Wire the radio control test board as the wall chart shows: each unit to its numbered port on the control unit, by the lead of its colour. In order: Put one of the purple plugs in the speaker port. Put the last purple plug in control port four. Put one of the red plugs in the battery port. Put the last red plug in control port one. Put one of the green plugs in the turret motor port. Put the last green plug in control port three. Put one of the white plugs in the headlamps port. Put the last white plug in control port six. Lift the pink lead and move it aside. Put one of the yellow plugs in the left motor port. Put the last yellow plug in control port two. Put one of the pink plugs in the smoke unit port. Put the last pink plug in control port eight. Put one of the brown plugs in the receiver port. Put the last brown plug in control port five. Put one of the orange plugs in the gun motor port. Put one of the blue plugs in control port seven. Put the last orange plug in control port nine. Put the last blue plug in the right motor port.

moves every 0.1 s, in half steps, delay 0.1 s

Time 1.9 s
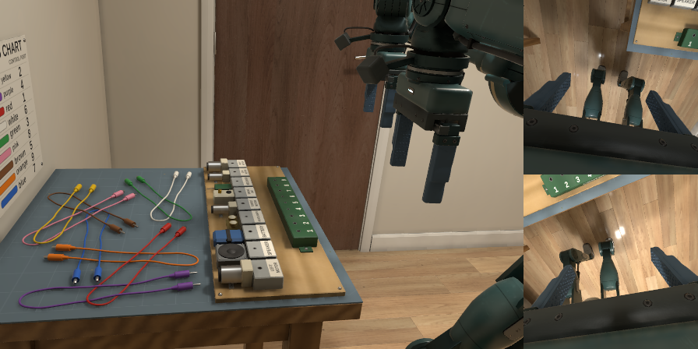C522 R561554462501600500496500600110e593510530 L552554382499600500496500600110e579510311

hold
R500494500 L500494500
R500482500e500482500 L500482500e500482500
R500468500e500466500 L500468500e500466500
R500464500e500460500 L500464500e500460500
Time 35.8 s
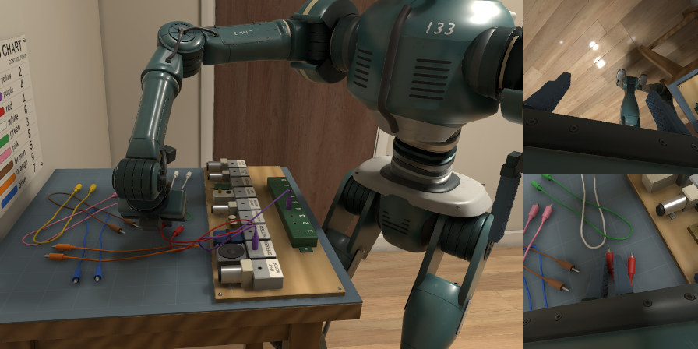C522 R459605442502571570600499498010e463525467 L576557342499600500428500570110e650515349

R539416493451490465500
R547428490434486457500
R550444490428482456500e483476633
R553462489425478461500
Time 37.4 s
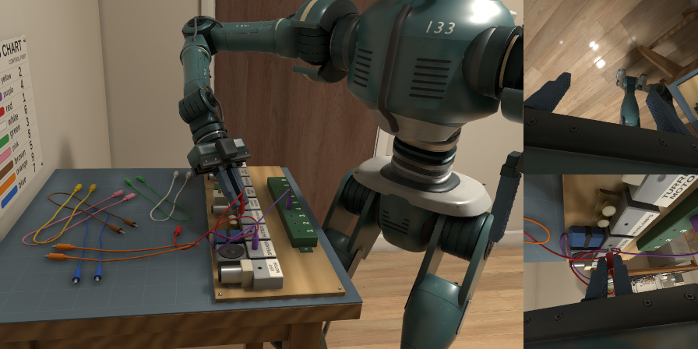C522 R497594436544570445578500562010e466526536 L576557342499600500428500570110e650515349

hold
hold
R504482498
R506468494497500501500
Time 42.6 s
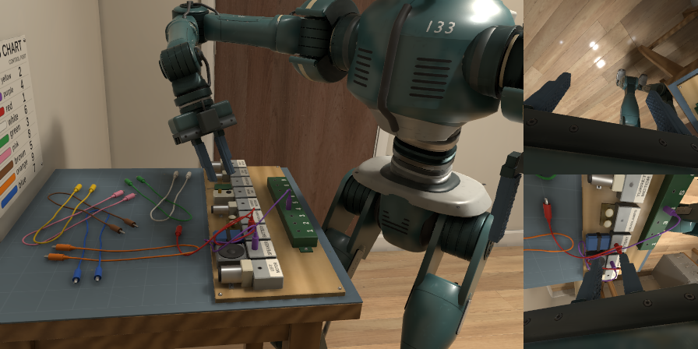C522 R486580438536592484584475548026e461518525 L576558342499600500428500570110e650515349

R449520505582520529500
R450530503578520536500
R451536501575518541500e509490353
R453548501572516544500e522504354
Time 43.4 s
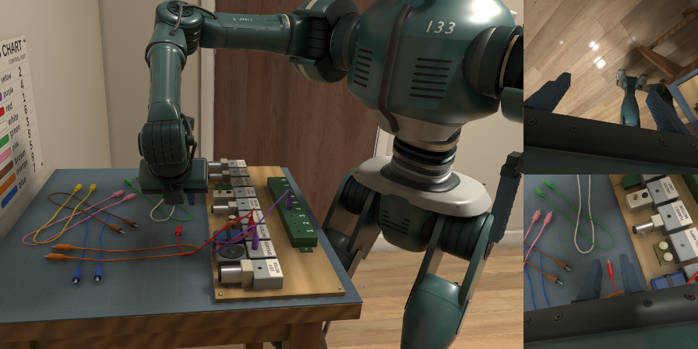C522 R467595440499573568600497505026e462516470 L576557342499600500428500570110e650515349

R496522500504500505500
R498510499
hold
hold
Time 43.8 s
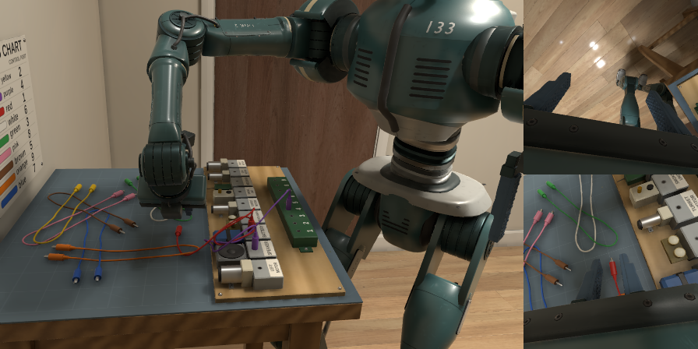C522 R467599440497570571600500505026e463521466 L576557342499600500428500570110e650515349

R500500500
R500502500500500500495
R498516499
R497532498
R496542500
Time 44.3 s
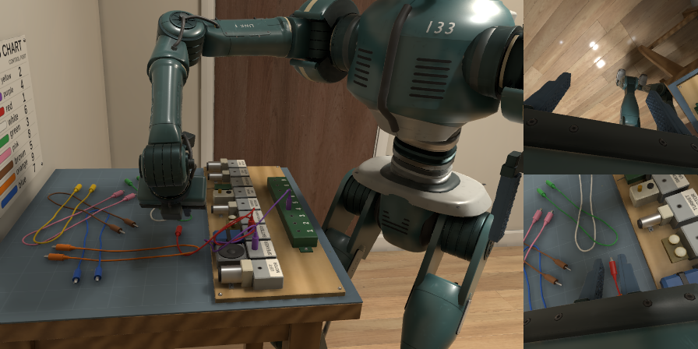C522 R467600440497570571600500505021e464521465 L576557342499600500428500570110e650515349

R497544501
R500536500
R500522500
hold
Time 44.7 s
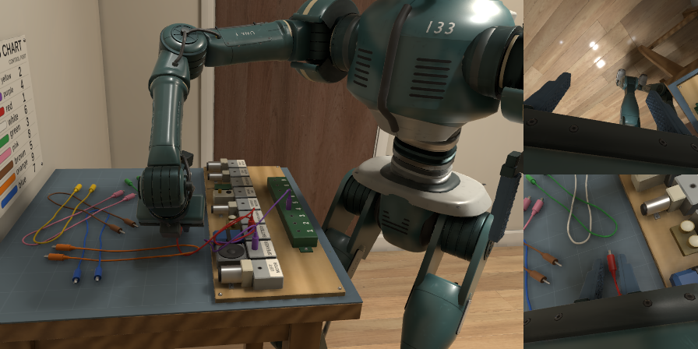C522 R466609440497570571600500505021e465527463 L576557342499600500428500570110e650515349

R500502500500500500479
hold
hold
hold
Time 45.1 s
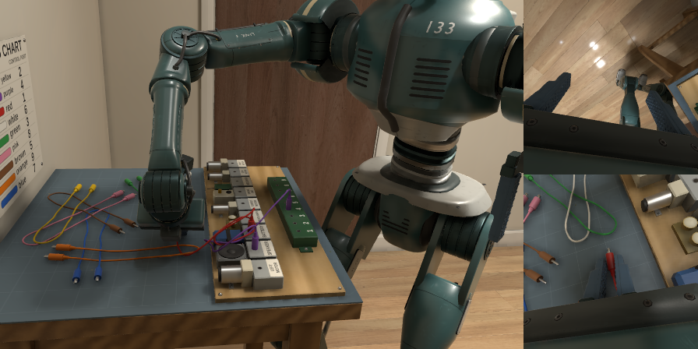C522 R466610440497570571600500505011e465528463 L576557342499600500428500570110e650515349

R500498500
R500490500
R500476500
R507450500498500499500
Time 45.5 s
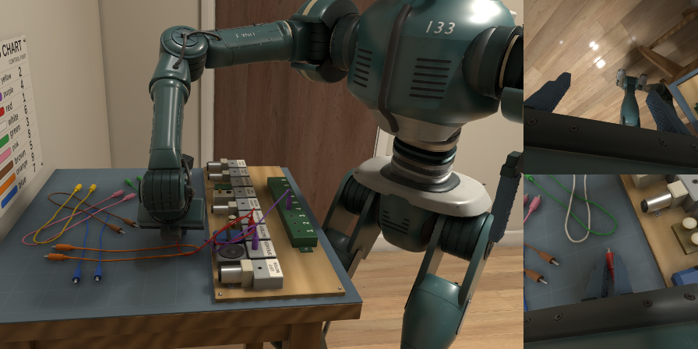C522 R466609440497570571600500505010e465527463 L576557342499600500428500570110e650515349

R517424498494498494500
R530402496481494480500
R545394498470490464500
R557404498456486452500
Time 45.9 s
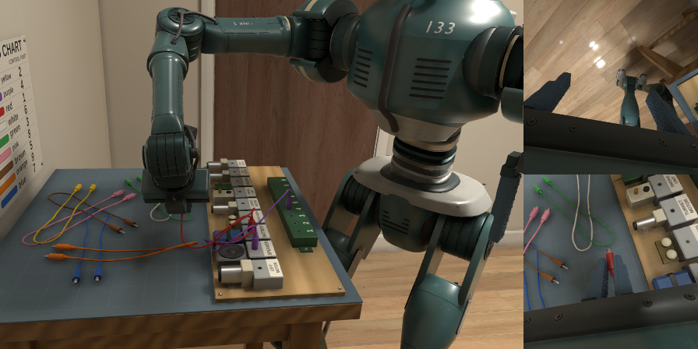C522 R470594439500575566600494507010e462518470 L576557342499600500428500570110e650515349

R565420496446480446500e478468605
R568438495439476446500e484486611
R570454494432474449500
R573472494427474455500
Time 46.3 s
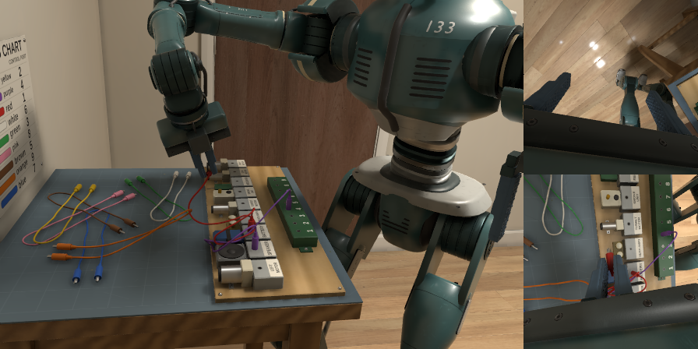C522 R482577438523590536589466529010e457510492 L576557342499600500428500570110e650514349

R575486495423474462500
R579502495419474469500
R580518493417474475500
R580544493420478482500
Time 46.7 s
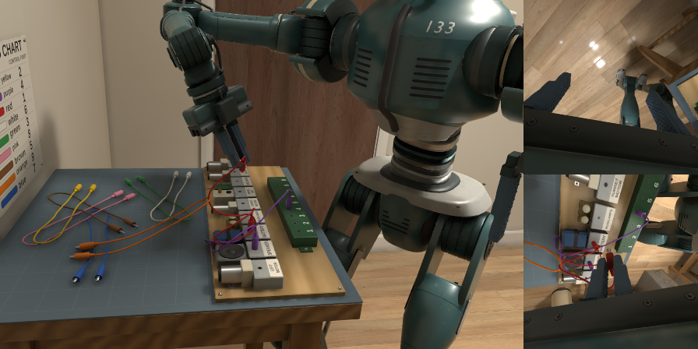C522 R498573437546589492570469564010e458517516 L576557342499600500428500570110e650515349

R576564496429484487500
R565574499453490494500
R547574502e501528498
R530560501496500500500e495518485
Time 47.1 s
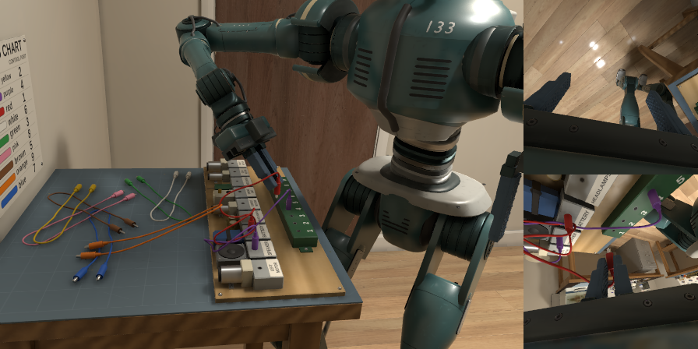C522 R514584437557572459560498580010e463526530 L576557342499600500428500570110e650515349

R515540502e495508488
R506524501e498506492
R503514499
hold
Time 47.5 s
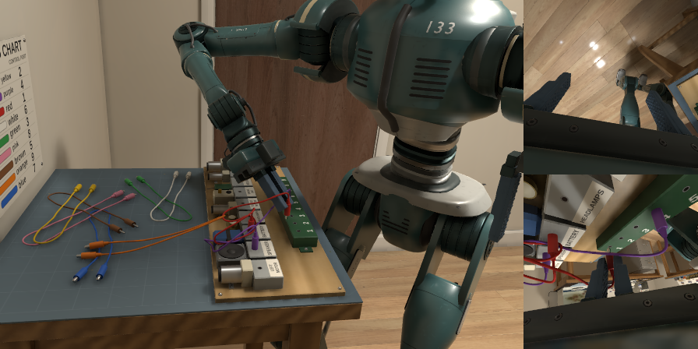C522 R518594437557571458560500580010e462529527 L576557342499600500428500570110e650515349

hold
hold
R506500497
R515502490
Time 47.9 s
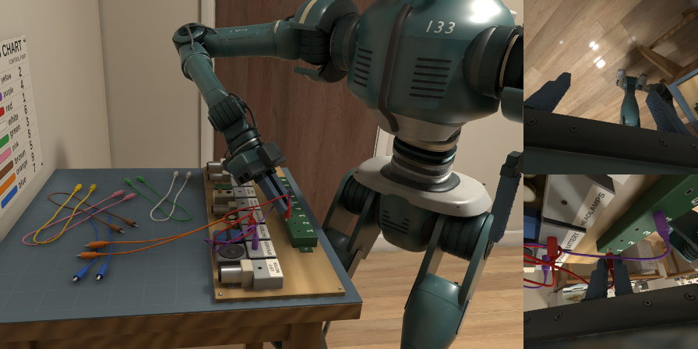C522 R518595437557571458559500580010e462529527 L576557342499600500428500570110e650515349

R521504484498500499500
R523506484
R520508486
R515510490
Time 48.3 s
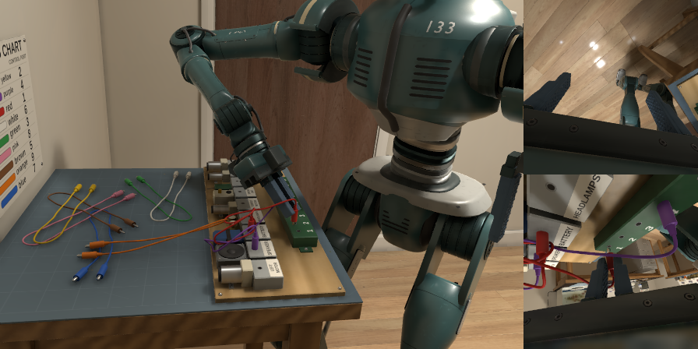C522 R522595434557570457560500580010e461531522 L576557342499600500428500570110e650515349

R507510495
R502508497
R498512499
R500516500
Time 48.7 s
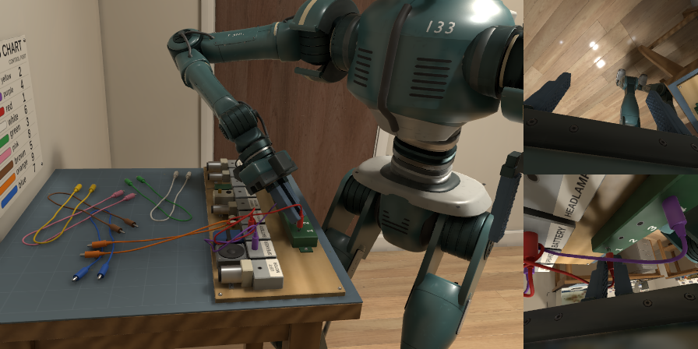C522 R524597433557570457560500580010e460533519 L576557342499600500428500570110e650515349

R500522500
R499524502
R499522502
hold
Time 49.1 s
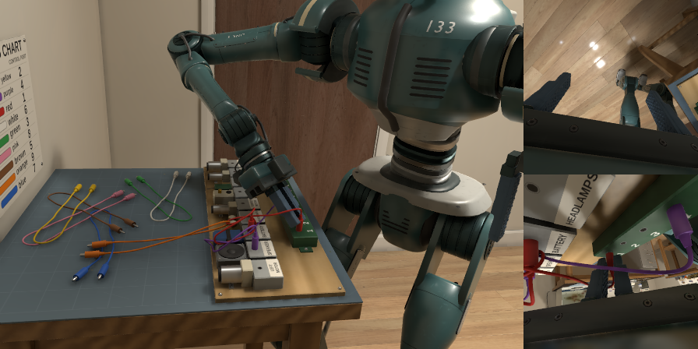C522 R524600432557569457560501580010e460534519 L576557342499600500428500570110e650515349

R499508502
R499504502
R499502502
hold
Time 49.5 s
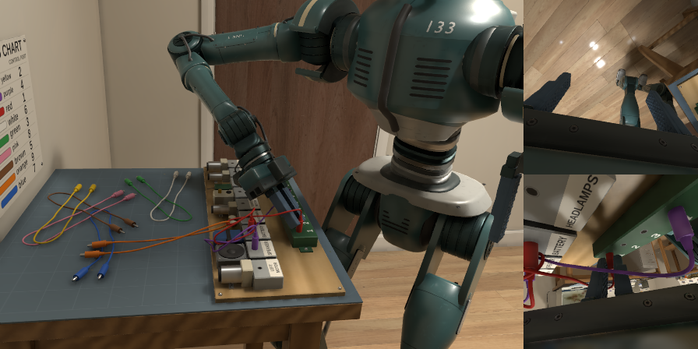C522 R524600432558569457560501580010e460534519 L576558342499600500428500570110e650515349

hold
R499502502502498501510
R499502502502498501507
hold
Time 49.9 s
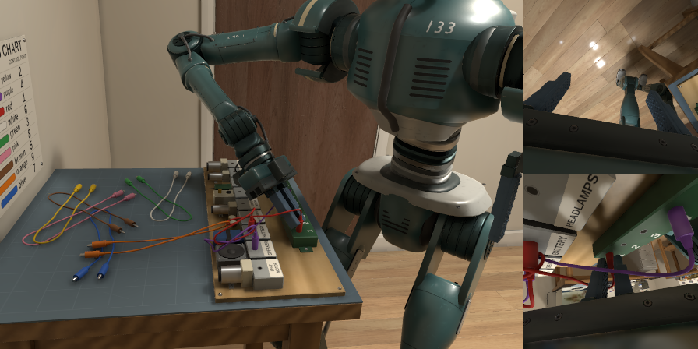C522 R524600433557570457559500580014e460534519 L576557342499600500428500570110e650515349

hold
R496496502
R492490507
R484478512
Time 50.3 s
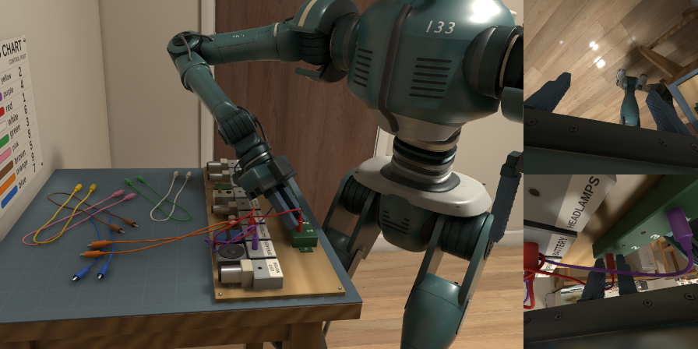C522 R524600433557570458559500581017e460534519 L576557342499600500428500570110e650515349

R475466520
R462448529503500502500
R446430538509502505500
R427428550518502513509
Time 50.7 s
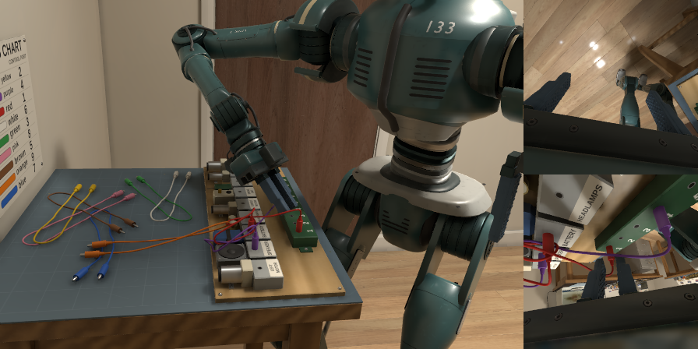C522 R518592437557571458559500581017e462529527 L576557342499600500428500570110e650515349

R408446563533502523500
R395466569542502531500
R387482571544504535500
R385494575545506538500
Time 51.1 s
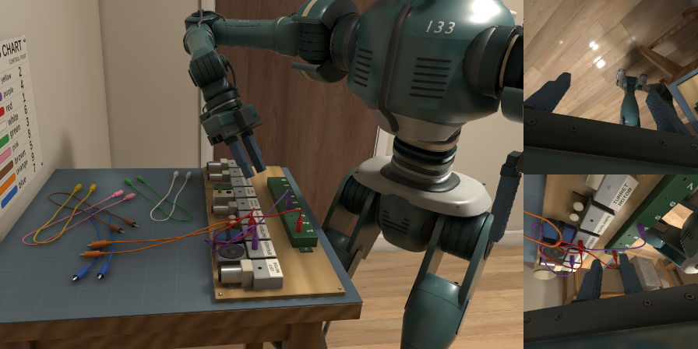C522 R500580449544586473561493579026e467522538 L576557342499600500428500570110e650515349

R384502576546506540500
R384508574545506542500e497488494 Le499500502
R384514574545508542500
R384518574544508544500
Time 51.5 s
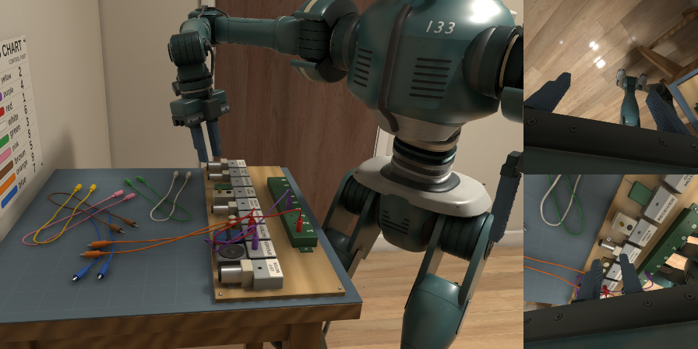C522 R476580465518598501567487573026e468520539 L576557342499600500428500570110e650515349

R386522573541506545500
R386526573540506546500
R387532571539506548500
R391538569539506548500
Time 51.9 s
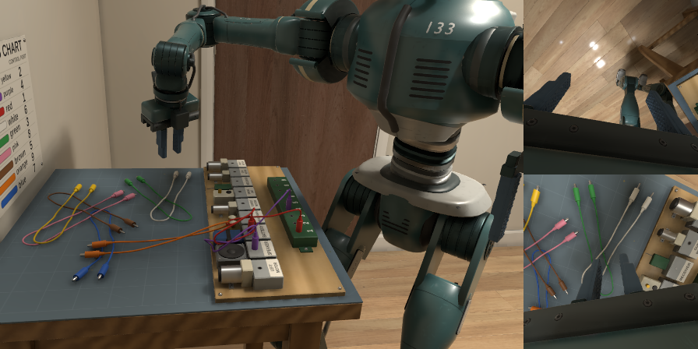C522 R452584480488595530574489566026e467520538 L576557342499600500428500570110e650515349

R396546564536504549500e486510473
R414546552530502540500
R442542536519500527500
R467536520510500515500
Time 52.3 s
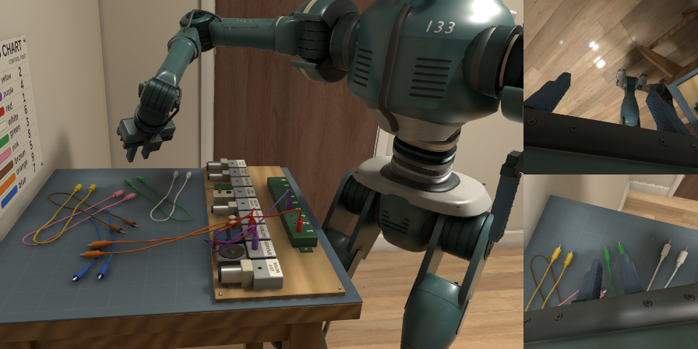C522 R431593493461576553579497562026e464522533 L576557342499600500428500570110e650514349

R483526509
R492514502
hold
hold
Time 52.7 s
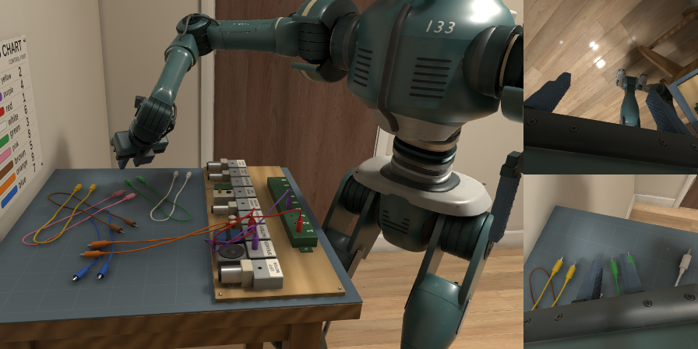C522 R427599496457571556579500561026e463524531 L576557342499600500428500570110e650514349

hold
R500516500500500500495
R500532500
R500544500
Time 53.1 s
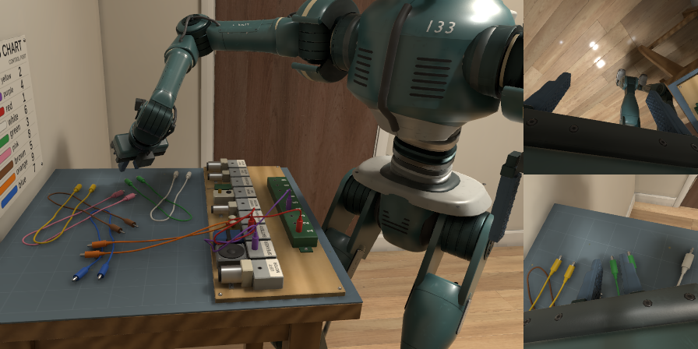C522 R427601496457571556579500561021e463525531 L576557342499600500428500570110e650514349

R500546500
R498536499
R498520499
R500508500
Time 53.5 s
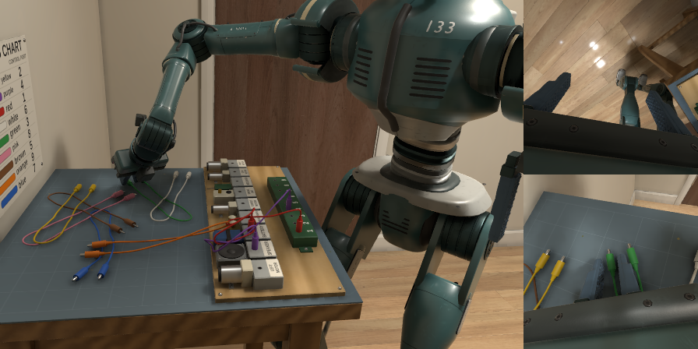C522 R426609496457571556579500561021e462527527 L576557342499600500428500570110e650514349

R500502500500500500479
hold
hold
hold
